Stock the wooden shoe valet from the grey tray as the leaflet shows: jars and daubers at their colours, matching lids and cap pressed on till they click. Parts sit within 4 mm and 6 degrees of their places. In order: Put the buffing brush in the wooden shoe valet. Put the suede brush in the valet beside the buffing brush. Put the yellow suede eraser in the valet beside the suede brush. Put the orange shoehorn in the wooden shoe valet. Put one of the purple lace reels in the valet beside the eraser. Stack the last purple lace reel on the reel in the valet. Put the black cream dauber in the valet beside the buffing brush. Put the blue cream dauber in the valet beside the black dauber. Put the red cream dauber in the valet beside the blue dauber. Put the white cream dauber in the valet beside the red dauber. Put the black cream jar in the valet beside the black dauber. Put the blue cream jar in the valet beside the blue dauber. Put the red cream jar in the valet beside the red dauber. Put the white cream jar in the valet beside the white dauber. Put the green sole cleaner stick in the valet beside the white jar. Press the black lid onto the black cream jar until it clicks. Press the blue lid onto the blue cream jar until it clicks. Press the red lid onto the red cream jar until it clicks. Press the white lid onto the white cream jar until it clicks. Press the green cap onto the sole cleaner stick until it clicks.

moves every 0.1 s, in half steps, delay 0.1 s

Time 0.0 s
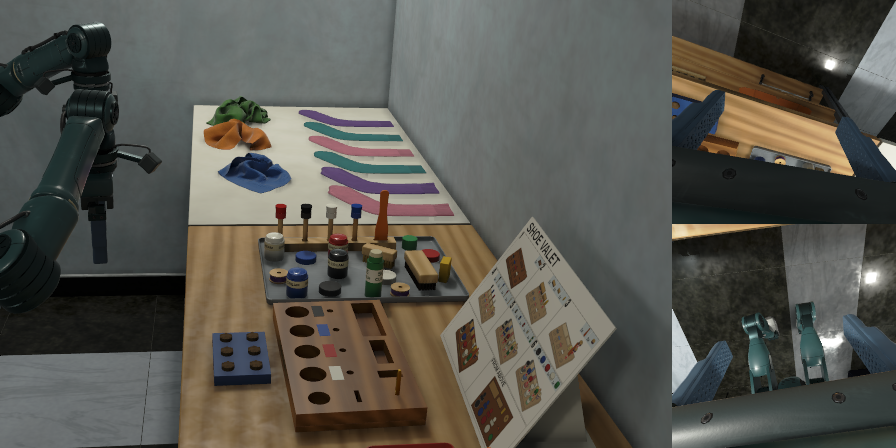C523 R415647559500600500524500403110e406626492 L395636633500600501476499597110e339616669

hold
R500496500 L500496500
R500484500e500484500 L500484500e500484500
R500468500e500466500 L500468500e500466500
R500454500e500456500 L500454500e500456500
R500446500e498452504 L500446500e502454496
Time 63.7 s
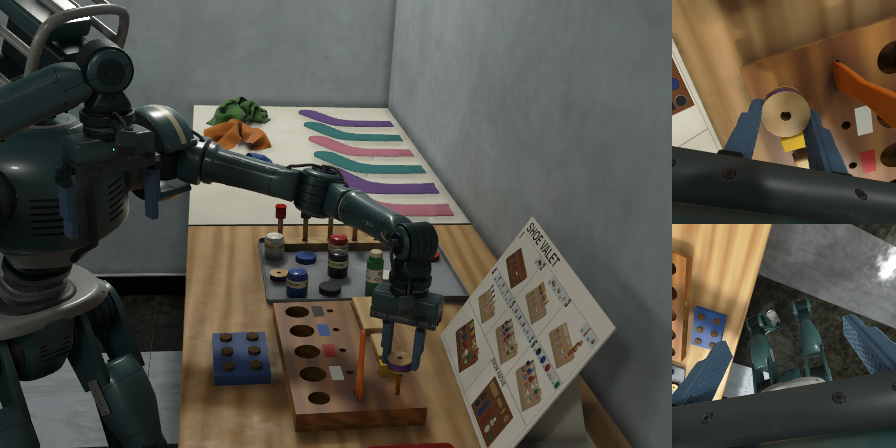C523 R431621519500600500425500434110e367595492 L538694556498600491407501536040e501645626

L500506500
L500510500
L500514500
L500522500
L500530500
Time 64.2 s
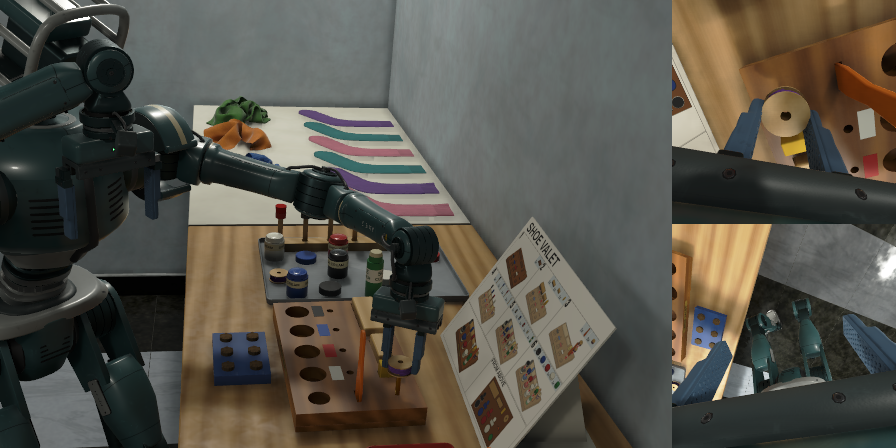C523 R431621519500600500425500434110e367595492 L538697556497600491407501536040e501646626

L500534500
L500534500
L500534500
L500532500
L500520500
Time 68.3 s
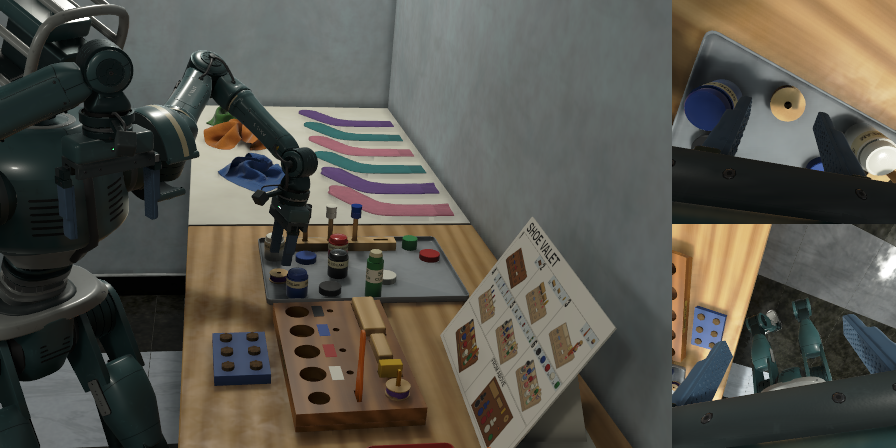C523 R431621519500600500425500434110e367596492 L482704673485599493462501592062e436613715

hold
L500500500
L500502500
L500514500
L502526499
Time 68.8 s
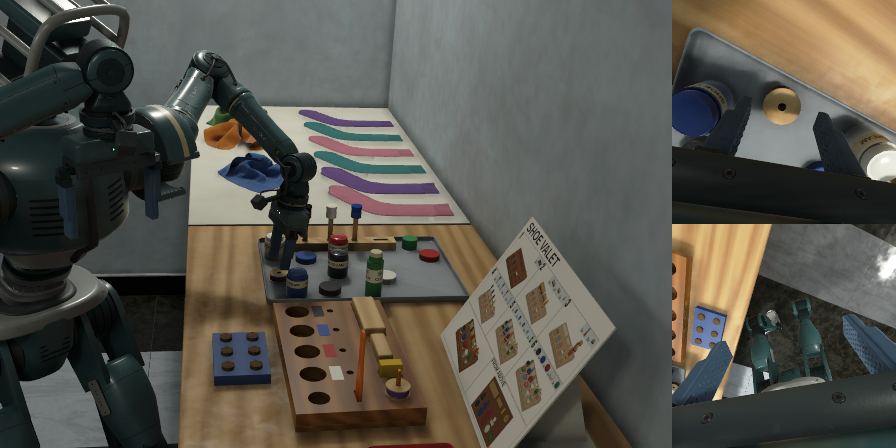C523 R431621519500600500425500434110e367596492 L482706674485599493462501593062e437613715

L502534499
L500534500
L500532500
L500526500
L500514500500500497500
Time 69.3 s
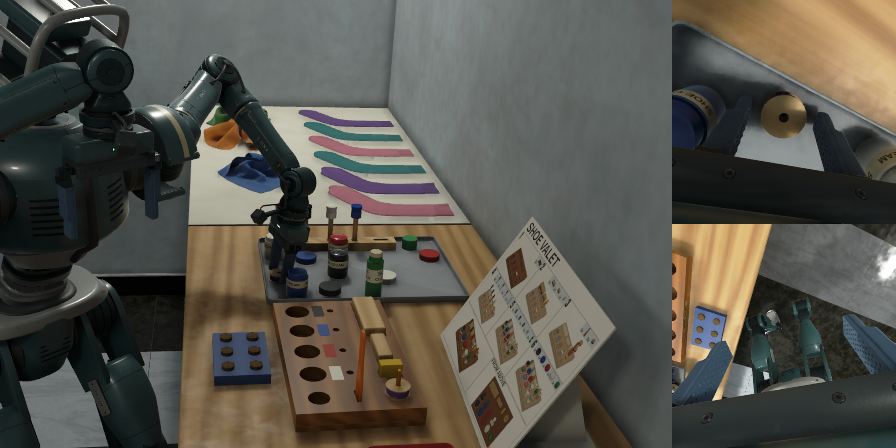C523 R431621519500600500425500434110e367596492 L482715674485599493462501593062e442615714

L500504500
L500500500500500500500
hold
hold
L500500500500500500460
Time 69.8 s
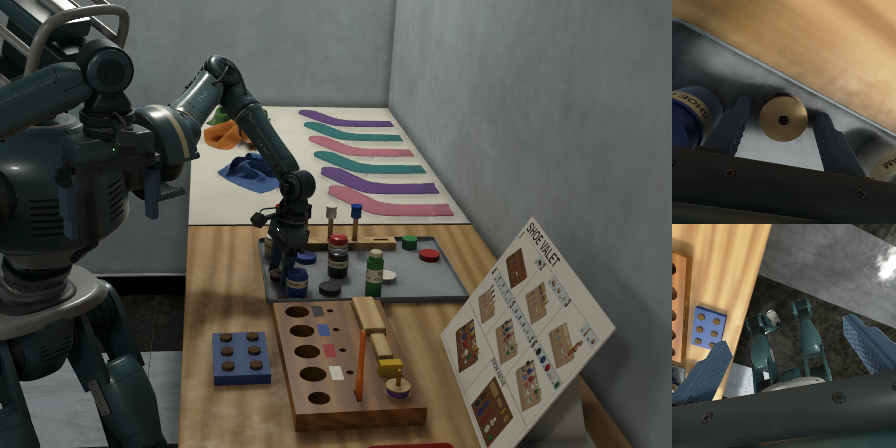C523 R431621519500600500425500434110e367596492 L482716674485599493462501593062e443615714

L500500500500500500460
L500500500500500500460
L500500500500500500460
L500500500500500500460
L500500500500500500490
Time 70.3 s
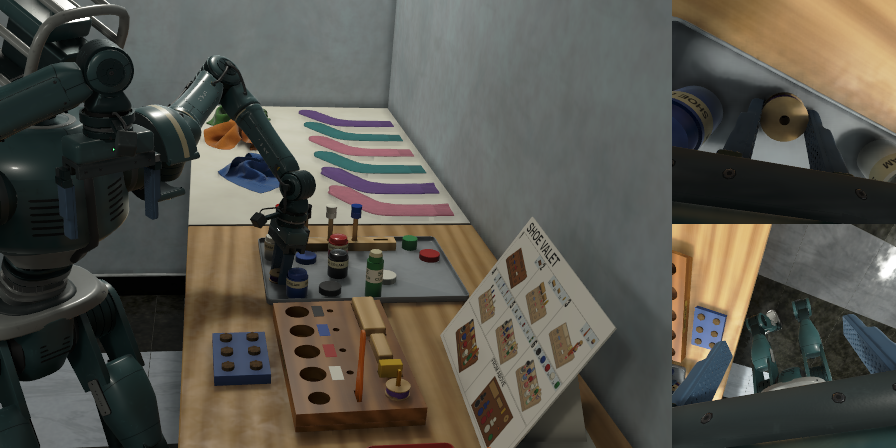C523 R431621519500600500425500434110e367596492 L482716674485599493462501593040e443615714

L500500500500500500490
L500500500500500500490
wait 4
L500472500e481498504
L500440497e462490505
L505418486500498500500e465486503
L512414472500496500500
L526430444500492500500
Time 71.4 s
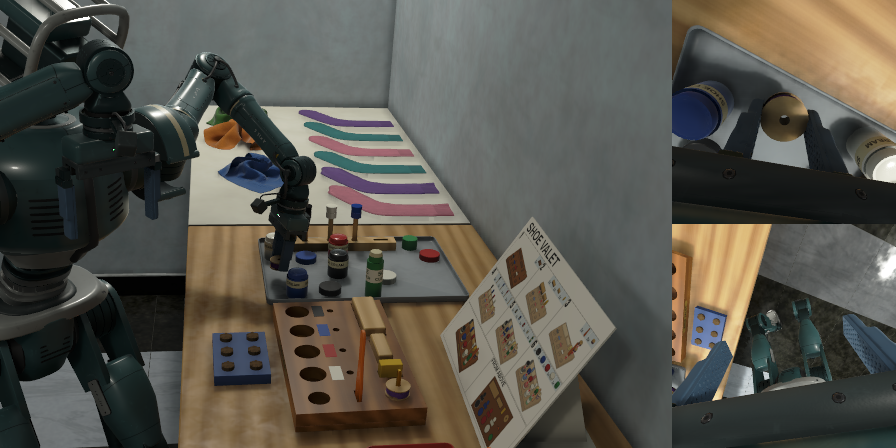C523 R431621519500600500425500434110e367595492 L482705673486599493462501592040e437614715

L537450419498490501500
L545468405498488501500
L545478403500488500500
L544484401500486500500e596546472
L546486400500486500500
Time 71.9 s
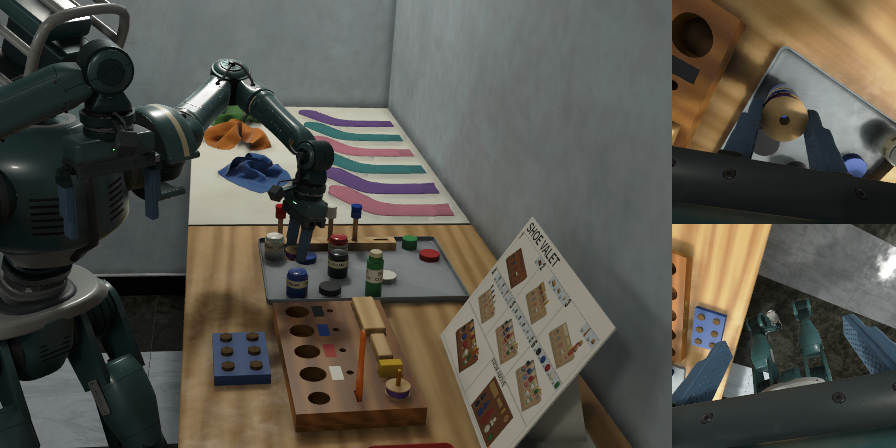C523 R431621519500600500425500434110e367595492 L492692652486599492453501588040e452617712

L549490400499488498500
L546494400500488500500
L546494400500486500500
L546496400499486498500
L547496401499488498500
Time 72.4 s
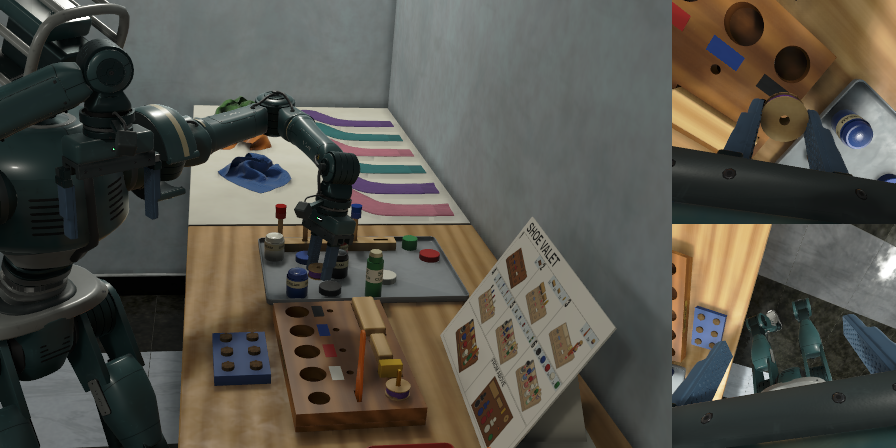C523 R431621519500600500425500434110e367595492 L504690626486599490442500582040e478631698

L547498401499488498500
L546498400499486498500
L546498400499486498500
L547500401500486500500e544522404
L547500401500488500500
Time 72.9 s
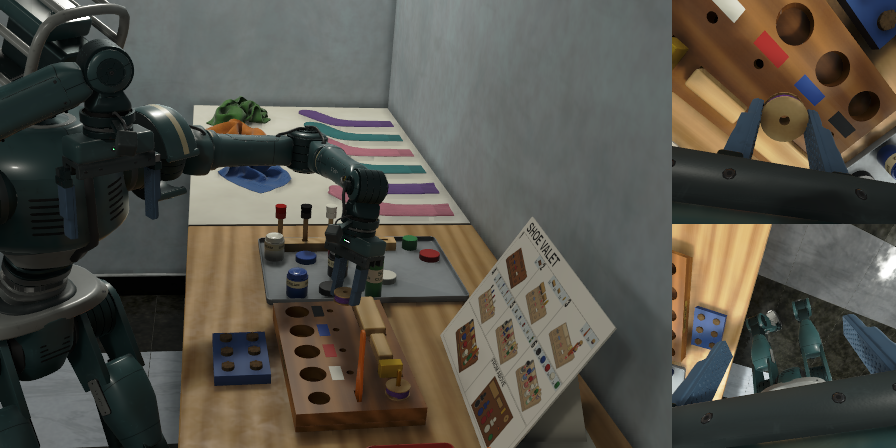C523 R431621519500600500425500434110e367595492 L517689599488599488433501574040e495643675

L549500400499488498500
L547502401499486498500
L547502401499486498500
L547504401500488497500
L545508408500488497500
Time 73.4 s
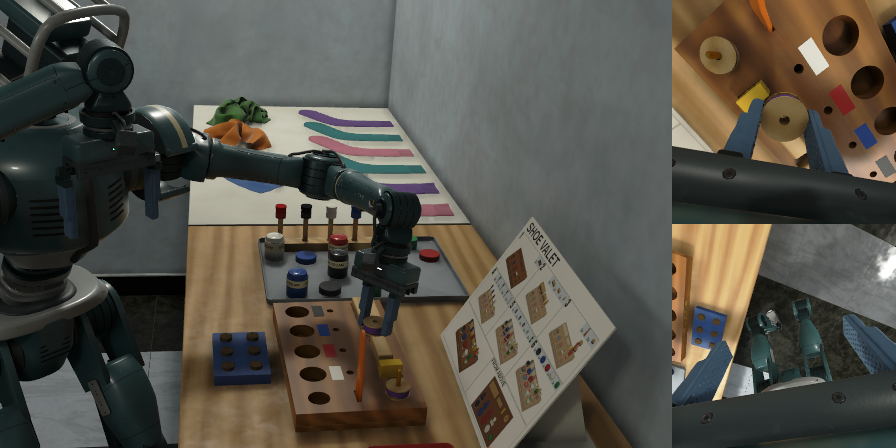C523 R431621519500600500425500434110e367595492 L529689573488598486424500565040e502646647

L540512419498490497500
L528520447498492497500
L516526474
L509520491
hold
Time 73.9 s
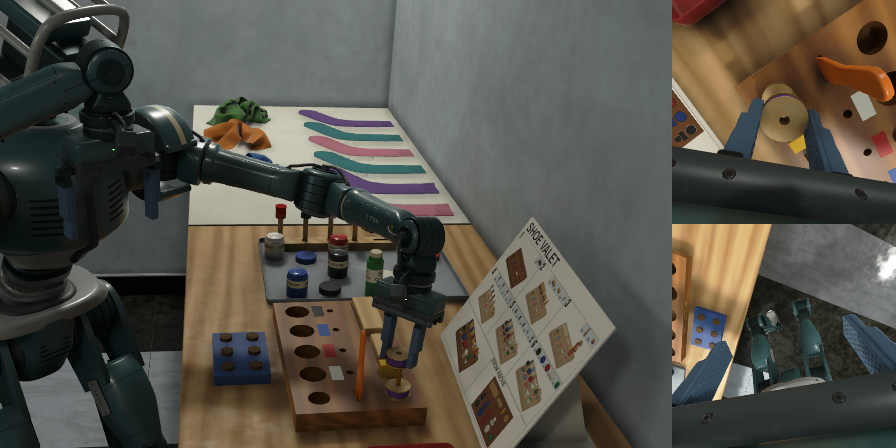C523 R431621519500600500425500434110e367596492 L537693555491599486419501559040e501646626

hold
hold
L501504502
L500508500
L500512500
L500514500
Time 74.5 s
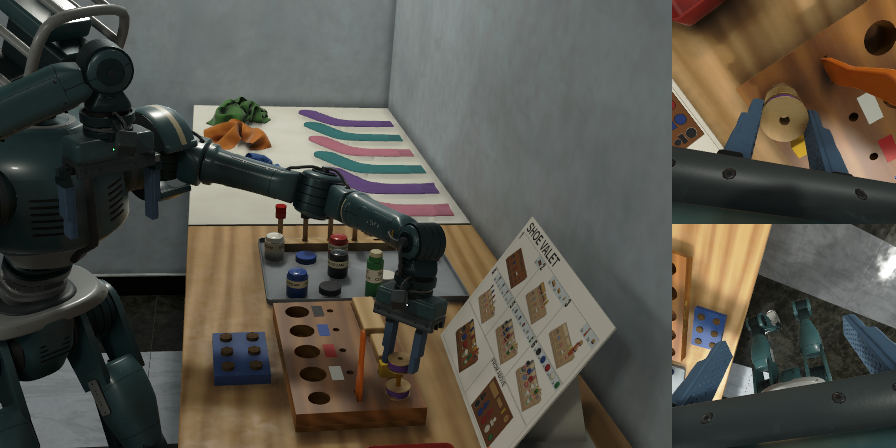C523 R431621519500600500425500434110e367596492 L538695555491599486419501559040e501646625

L500520500
L500526500
L500530500
L500528500
L500518500
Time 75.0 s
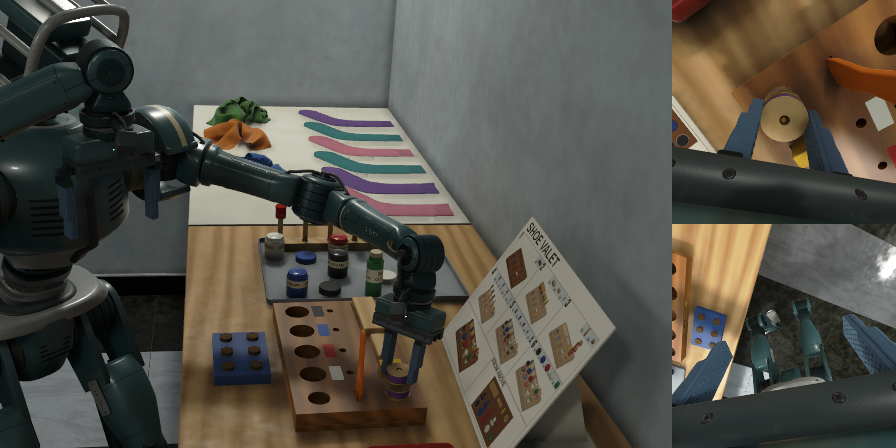C523 R431621519500600500425500434110e367596492 L538700555491599486419501559040e500649625

hold
hold
hold
L500500500500500500514
hold
hold
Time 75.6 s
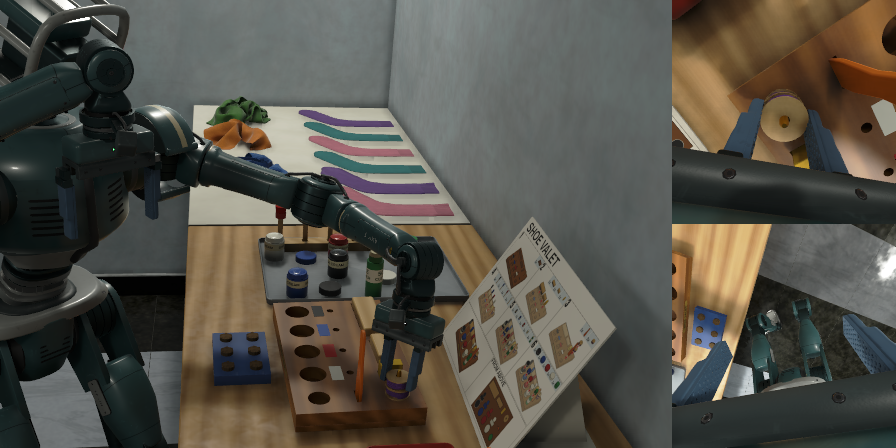C523 R431621519500600500425500434110e367596492 L538703555491599486419501559041e500650625

hold
L500488500
L500466500
L500448500
L500440500
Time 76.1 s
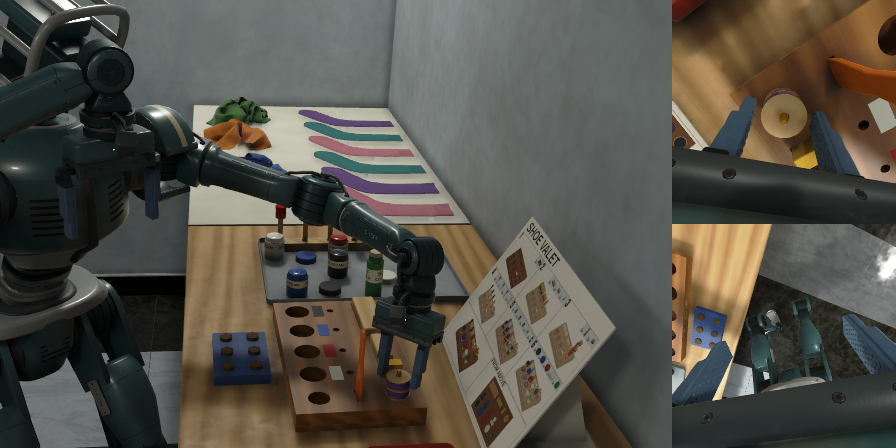C523 R431621519500600500425500434110e367596492 L538700555491599486419501559054e501648625

L500452500
L500476500
hold
hold
hold
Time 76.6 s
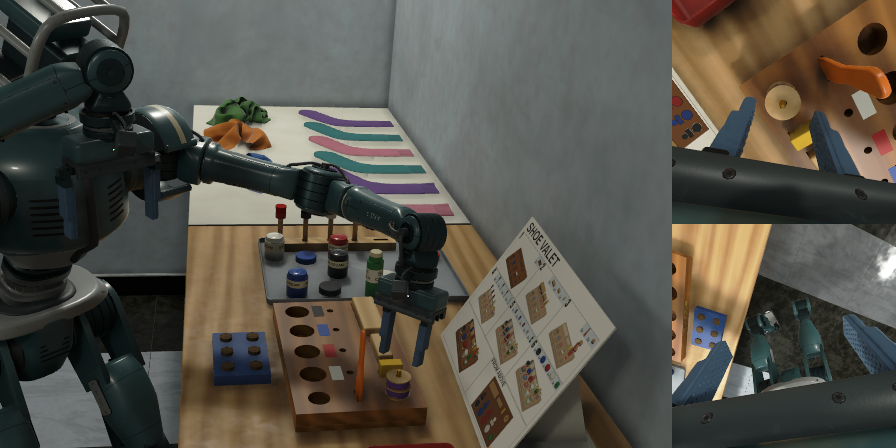C523 R431621519500600500425500434110e367596492 L538690555491599486419501559054e501644626

B495504500
B488511500
B480519499
B473525499
B468530499
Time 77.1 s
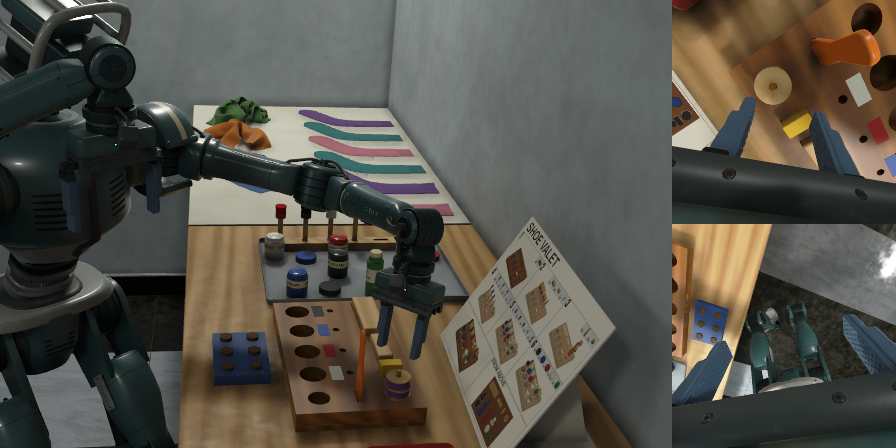C523 R431621526500600500425500434110e366596498 L537690562491599486419501559054e501644631

B465532499
B465532498
B468531498
B472527499
B478521499
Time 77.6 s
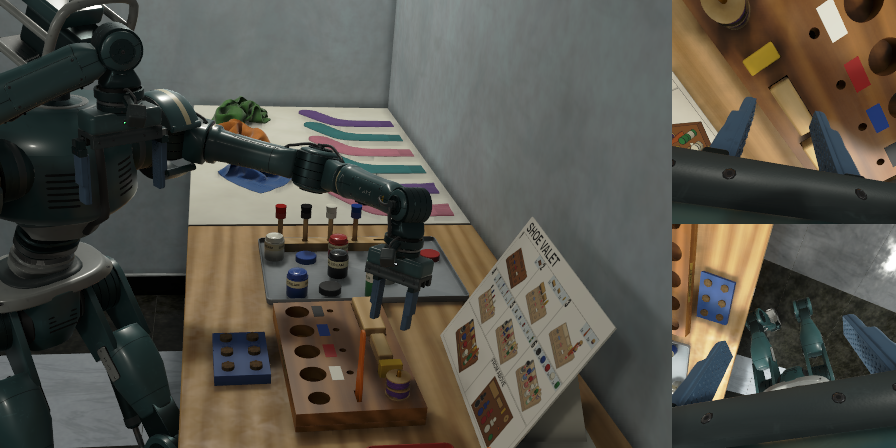C523 R428621551500600500425500434110e364596522 L535690586491599486420501560054e499644655

B485513499
B494506500
hold
hold
hold
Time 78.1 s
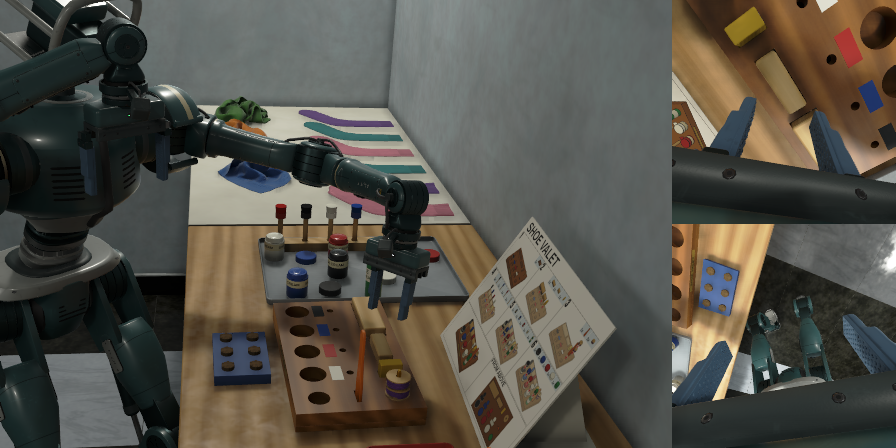C523 R428621558500600500425500434110e363595531 L535690593491599486420501560054e499644664

hold
hold
hold
L489490533500500500493
L478480568502500499500
L474478593
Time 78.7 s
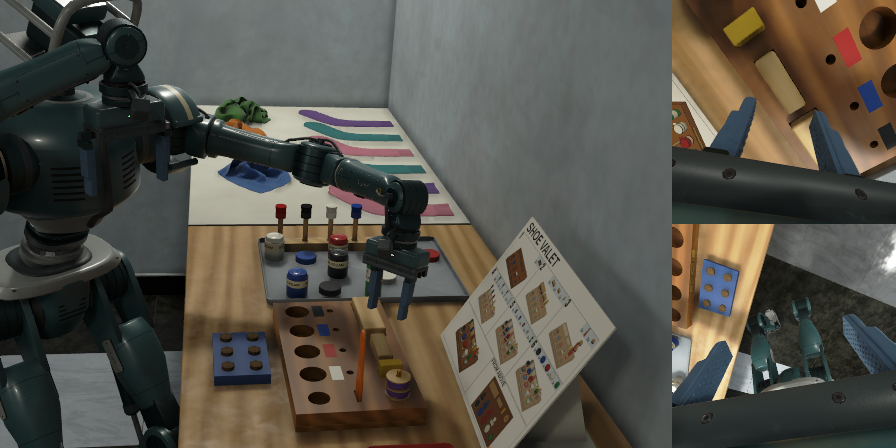C523 R428621557500600500425500434110e363596531 L534690595491599486420501560054e499644667

L469484600
L468488602503500500500
L467490604
L467490604503502500500
L468492605
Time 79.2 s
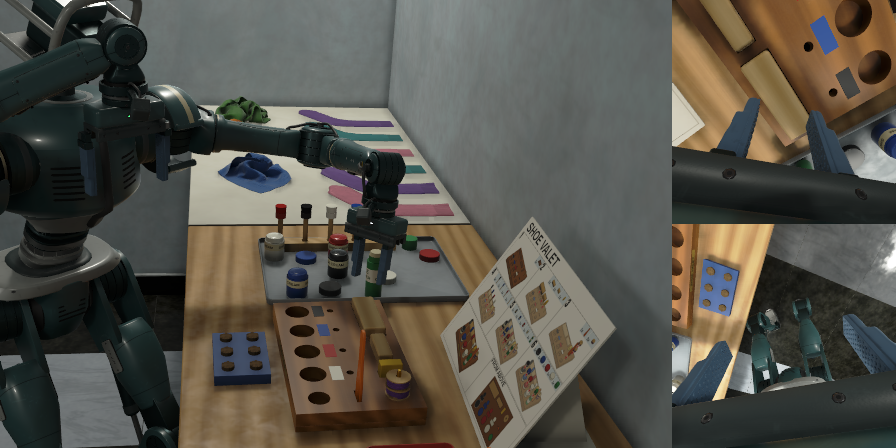C523 R428621558500600500425500434110e363596531 L526685621492599487420502560047e499644696

L468492605503500500500
L468492605
L467492604502500499500
L467494604
L467494604503502500500
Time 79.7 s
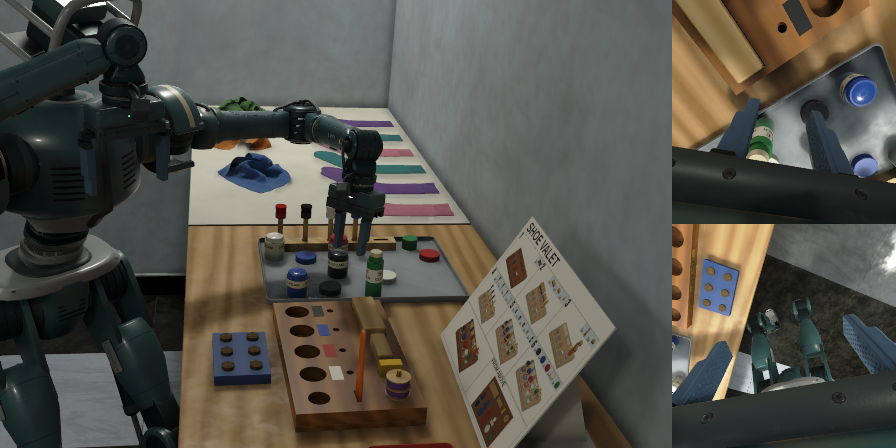C523 R428621558500600500425500434110e363596531 L517684648494599488420502560047e488638722

L467494604
L468494602503500500500
L468494602
L468496602503500500500e410462560
L468496602e409470552
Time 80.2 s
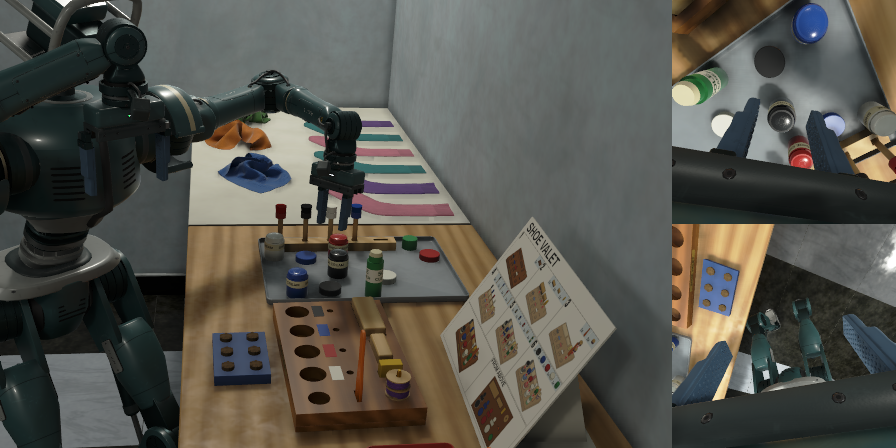C523 R428621558500600500425500434110e363596531 L508682675494599490420502560047e468626743

L467498601502500499500
L467498601
L468500602503500498500
L469502600
L472512584503502500500
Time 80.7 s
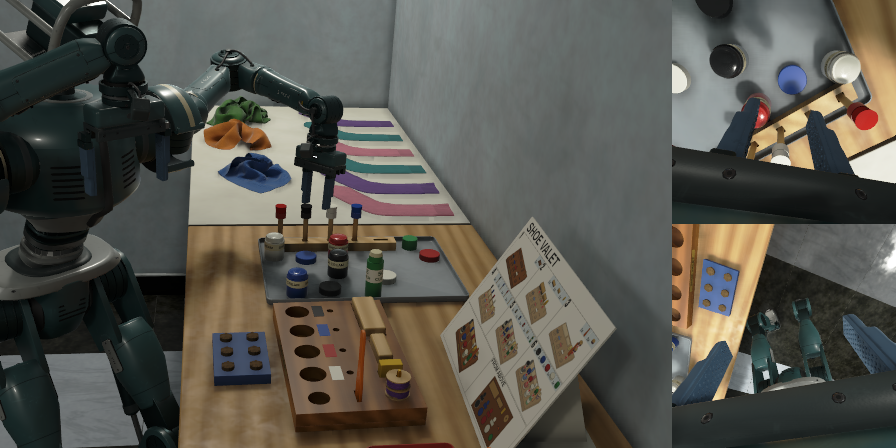C523 R428621558500600500425500434110e363595531 L500682703496600491420502561047e443618753

L480520564e453500507
L491516536
L498506514
hold
hold
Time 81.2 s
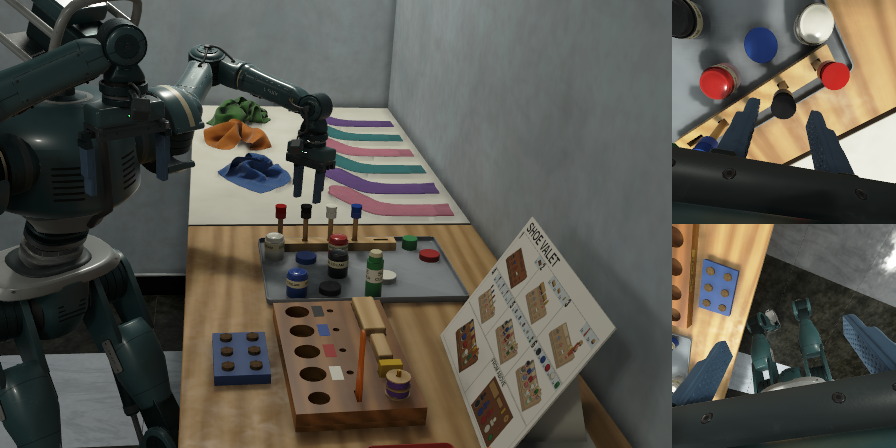C523 R428621558500600500425500434110e364596531 L495685717496600492421501561047e431617755

hold
hold
L500500497
hold
L502500499
hold
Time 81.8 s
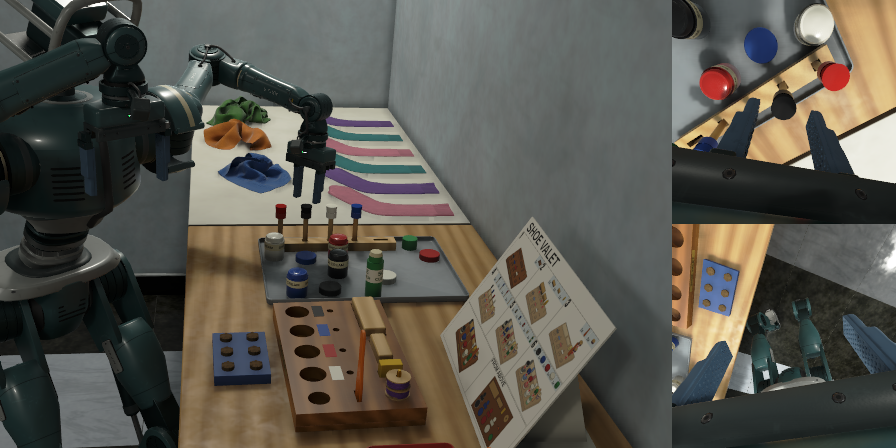C523 R428621558500600500425500434110e364596531 L495685717496600493421501561047e432617755

hold
hold
L498514501
L498530501
L498540501
L500542500
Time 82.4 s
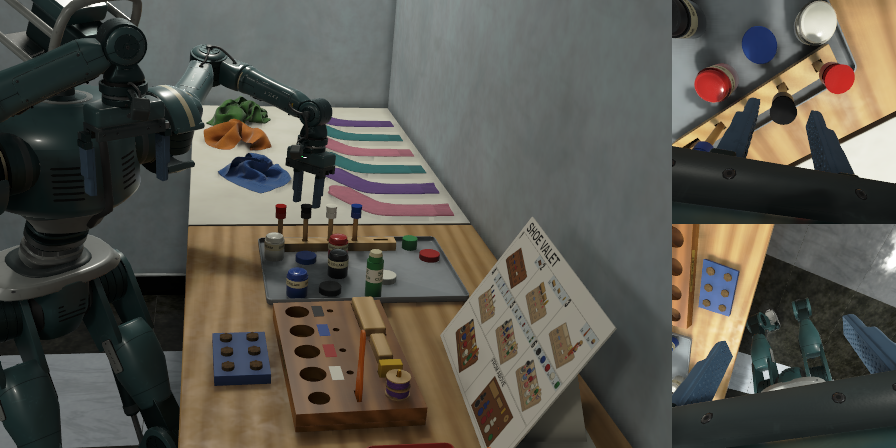C523 R428621558500600500425500434110e364596531 L495689717496600493421501561047e432617755

L500540500
L500532500
L500518500
L500506500
hold
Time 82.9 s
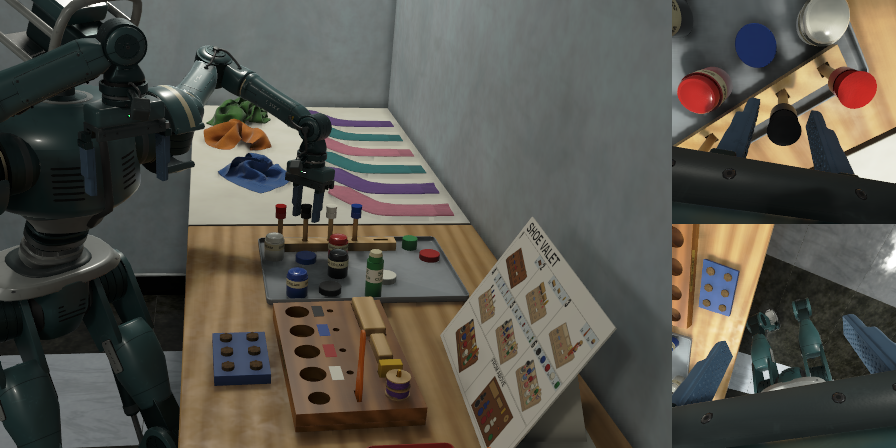C523 R428621558500600500425500434110e363596531 L495697717496600493421501561047e435618755

hold
L500500500500500497460
L500500500500500497460
L500500500500500500460
L500500500500500500466
hold
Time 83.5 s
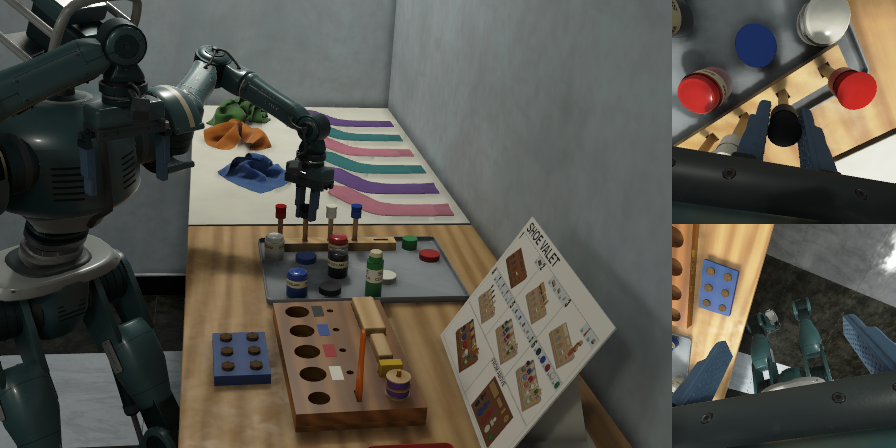C523 R428621558500600500425500434110e363596531 L495697717496600493421501561026e434618755

hold
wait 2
L500472500
L502444499e488500501
L501426487
L503426470500504503500
